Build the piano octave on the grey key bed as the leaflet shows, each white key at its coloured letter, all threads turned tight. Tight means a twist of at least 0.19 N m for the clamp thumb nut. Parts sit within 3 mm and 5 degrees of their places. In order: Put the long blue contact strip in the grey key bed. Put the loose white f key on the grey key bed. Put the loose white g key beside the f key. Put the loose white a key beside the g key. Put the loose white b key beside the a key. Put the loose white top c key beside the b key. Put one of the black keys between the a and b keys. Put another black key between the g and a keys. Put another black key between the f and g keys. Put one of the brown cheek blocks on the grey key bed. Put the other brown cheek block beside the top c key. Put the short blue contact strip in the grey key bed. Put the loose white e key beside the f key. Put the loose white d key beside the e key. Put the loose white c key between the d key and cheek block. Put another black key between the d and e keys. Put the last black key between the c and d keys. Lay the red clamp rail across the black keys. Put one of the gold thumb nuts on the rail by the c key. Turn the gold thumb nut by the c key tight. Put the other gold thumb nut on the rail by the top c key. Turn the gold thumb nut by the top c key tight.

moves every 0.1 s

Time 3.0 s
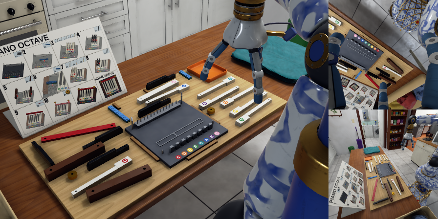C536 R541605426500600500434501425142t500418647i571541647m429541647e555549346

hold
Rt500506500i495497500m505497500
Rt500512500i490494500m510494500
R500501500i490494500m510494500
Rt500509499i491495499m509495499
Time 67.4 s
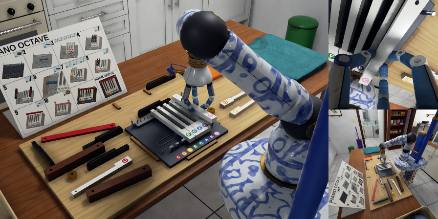C536 R524670489502600494577503564024t500476647i515510646m484510645e520575418

hold
hold
R500500501501499499500
R500501501501498499500
R500502501
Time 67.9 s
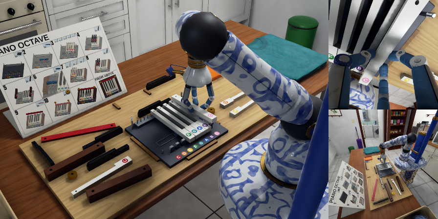C536 R524670489503600495576501565024t500476647i515510646m484510645e519576418

R501504501
R500503501
hold
R499500499
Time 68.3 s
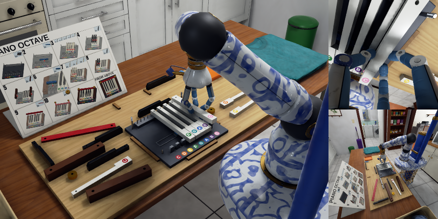C536 R524671489503600495576501565024t500476647i514510646m484510645e519576418

R500500498
R501500499
R502501501t500509497i495496497m504496498
R501502501
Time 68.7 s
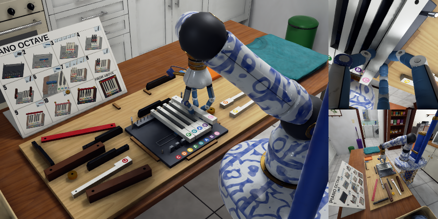C536 R524672489503600495576501565024t500476647i514510645m485510645e519576418

R499503500
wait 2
Ri497494498
hold
Rt500506498i498496499m503496499
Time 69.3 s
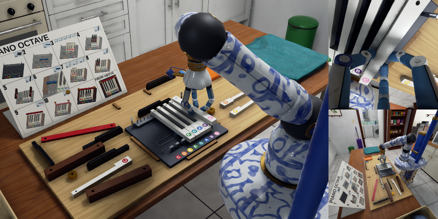C536 R524673489503600495576501565024t500477647i514511645m485511645e519576419

Rt500502499i499499499m501499499
Rt500499500i500501500m499500500
Rt500499500i501501500m499501500
Rt500498500i502501500m498501500
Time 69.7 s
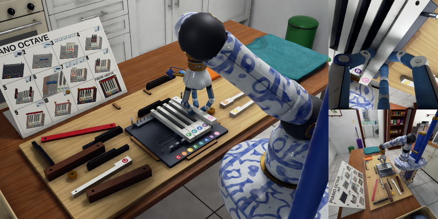C536 R524673489503600495576501565026t500475647i514512645m484512645e519576419

Rt500498500i503501500m497501500
Rt500496500i503501500m496501500
Rt500496500m497501500
Rt500498500
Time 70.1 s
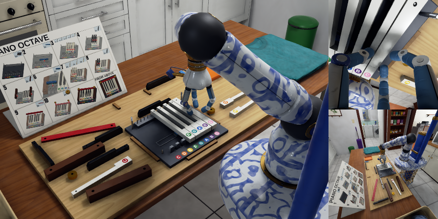C536 R524673489503600495576501565033t500472647i517513645m481513645e519576419

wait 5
R501500500
hold
hold
hold
R498495501500498500500
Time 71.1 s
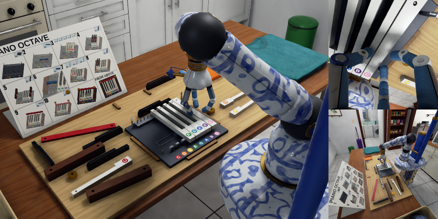C536 R524672489503600495576501565034t500471647i517513645m480513645e519576419

R495491502500494500500
R490490504501488501500t500502500i504501501m498500501
R484490507501481502500t500504499i501498501m499499501
R477492509500473502500t500506499i499497501m501498501e502497508
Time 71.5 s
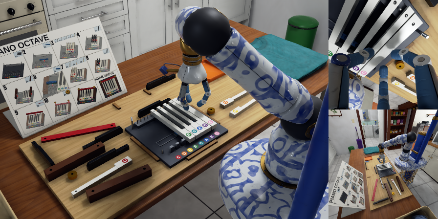C536 R518668492502600496559502581034t500474647i519513646m479513646e521574419

R472495512500466502500t500506500m503498501e499500511
R467498513501462502500i498498500m503498500
R465499514501459502500t500501500m501499500
R464500515501457502500t500504499i494496498m506496498
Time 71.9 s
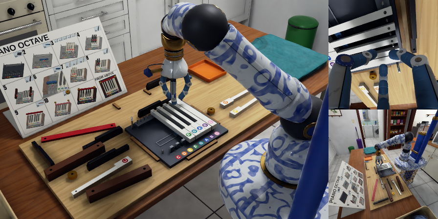C536 R504667498502600497502503600026t500478647i517510647m482511647e520574425

R465501514501458503500t500502500i500499500m501499500e496505518
R467502513501461503500t500503499i497498499m503498499e495508516
R471505512501466502500t500500501i503502501m499501501
R476508510501472501500m499501501
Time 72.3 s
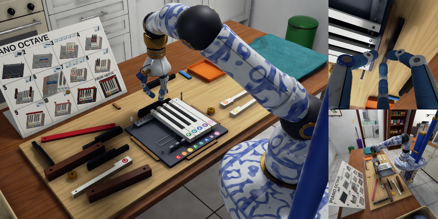C536 R491669503501600499453502588021t500481646i515509646m484509646e518578433

R482510507501479501500
R490510504501488501500
R495509502500494501500
R499505501500498501500
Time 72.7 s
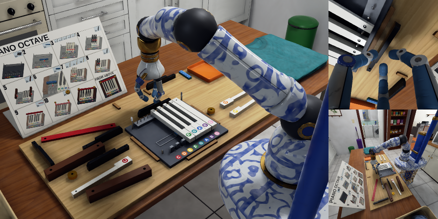C536 R486674506501600499434501576024t500480647i517510647m483510647e517581437

R500502500
hold
hold
R500504500
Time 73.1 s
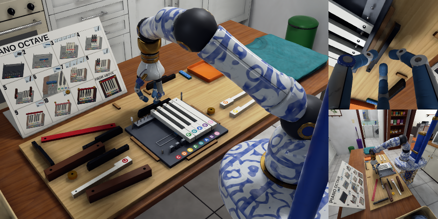C536 R486674506500600500435500576024t500480647i517510647m483510647e517581437

R501509500501500500500
R501511501
R500510500
R500507500
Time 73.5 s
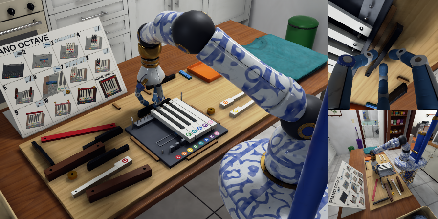C536 R486678506500600500435500576024t500480647i517510647m483510647e516582437

R500504500
hold
hold
Rt500504500i498498500m503498500
Rt500506500i496497500m505497500
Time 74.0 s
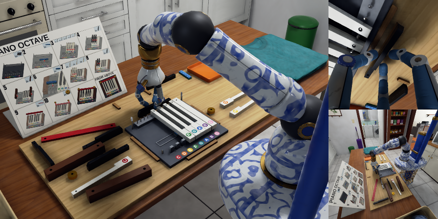C536 R486679506500600500435500576023t500481647i517510647m483510647e516583438

Rt500506500
Ri495498500m505497500
Rt500501499i495497500m500499499
Ri495497500
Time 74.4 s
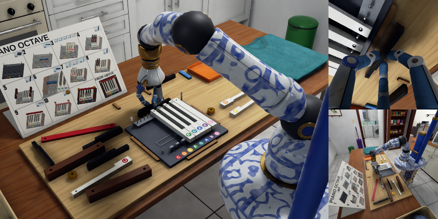C536 R486679506500600500435500576015t500484648i513508647m487508648e516583438

Ri494496499
Rt500503499i498498499m502499500
Rt500507497i495496496m506496497
Rt500510496i493494495m509495496
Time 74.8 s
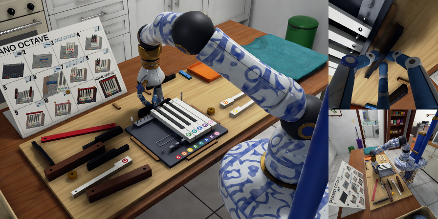C536 R486679506500600500435500576013t500484647i511507647m488508647e516583438

Rt500509496
Ri493495496
hold
Rm504495498
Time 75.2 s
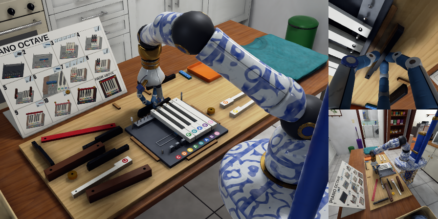C536 R486679506500600500435500576009t500485647i508507646m491507645e516583438

hold
R500499500
R500496500
R500491500
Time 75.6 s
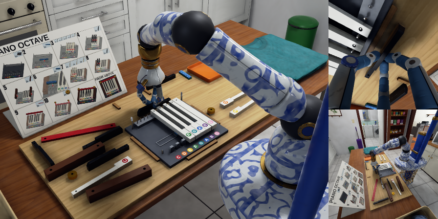C536 R486678506500600500435500576009t500485647i508507646m491507646e516582437

R500483500e503495496
R502477499500498500500e505491495
R507476495500488500500e511485494
R513479491500478499500
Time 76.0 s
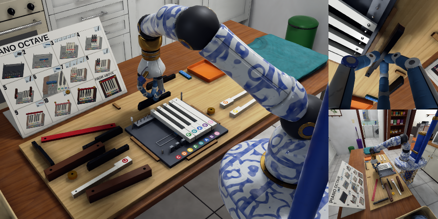C536 R487670505500600501429499570007t500485647i507507645m492507645e519578435

R518484488500469499500
R521490485500463498500
R522495484500461498500
R522498484500460498500e522480495
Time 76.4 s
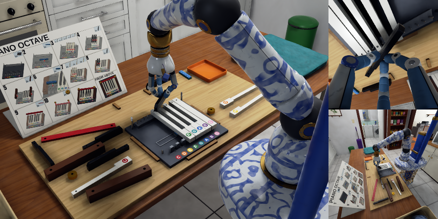C536 R496665498501600501403501525007t500485647i507507645m492507645e529567432

R522499484500459498500e522482495
R522500484500460498500e523482497
R521500486500464498500e522485499
R518501487499468498500
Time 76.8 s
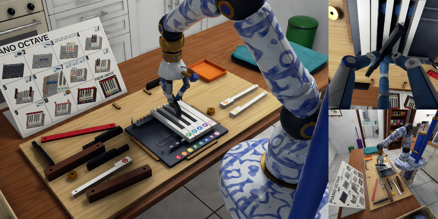C536 R504665492502600503404502472007t500485647i507507645m492507645e539559430

R515503489499473498500
R512504492500479498500
R507505495500486498500
R504506497500493499500
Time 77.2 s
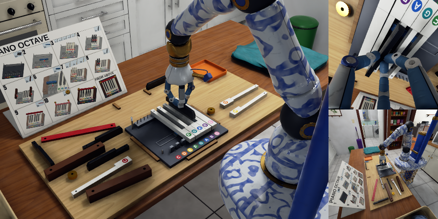C536 R510666487503600503423504437007t500485647i506507645m492507645e545556430

R502504499500497500500
hold
hold
hold
R500501500501499500500
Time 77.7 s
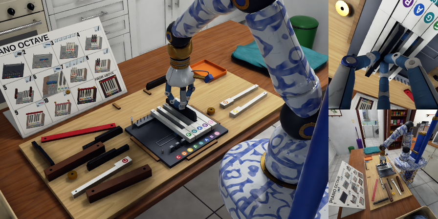C536 R510667487503600503424504435007t500485647i506507645m492507645e545556431

R500502500503499500500
R500503500503499500500
R500504501
hold
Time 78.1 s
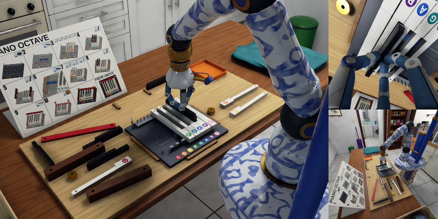C536 R510669487503600506425507434007t500485647i506507645m492507645e544556430

R500501501
R500500499
hold
R501501500
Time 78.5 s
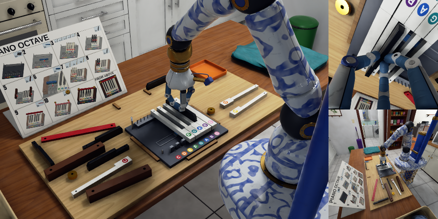C536 R510669487503600506425507434007t500485647i507507645m492507645e544556430

hold
R501502500
R500503500
R499503500
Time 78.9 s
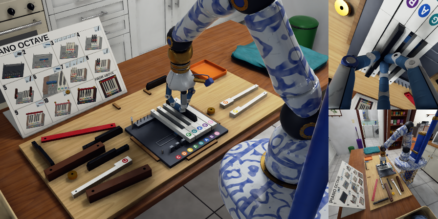C536 R511670487503600506425507434007t500485647i507507645m492507645e544557430

R499503500
R500504500
R501504500
hold
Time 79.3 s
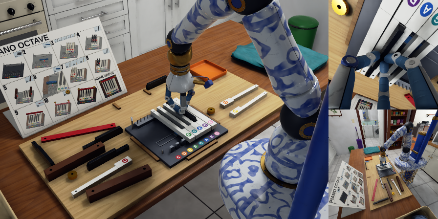C536 R511672487503600506425507434007t500485647i507507645m492507645e543557431

hold
hold
Rt500504499i498497499m502498499
Rt500501500i499500500m501500500
Rt500499500i501501500m499500500
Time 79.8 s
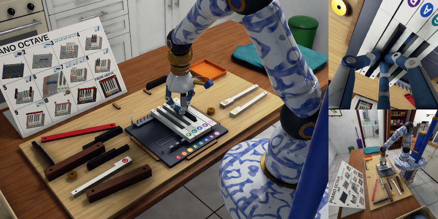C536 R511672487503600506425507434009t500484648i507508646m492507646e543557431

Rt500499500i502501500m498501500
R500500500t500498499m497501499
Rt500497499i503501500m497501500
Rt500497499i503501500m497501500
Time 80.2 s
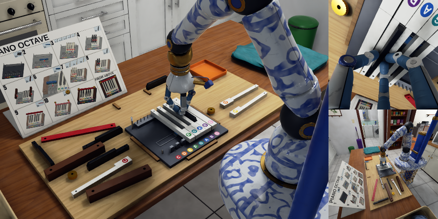C536 R511672487503600506425507434013t500482647i508508645m490508645e543557431

Rt500498500i505502500m496501501
Rt500501500i505501501m496501501
Rt500501500i505500501m496501501
hold
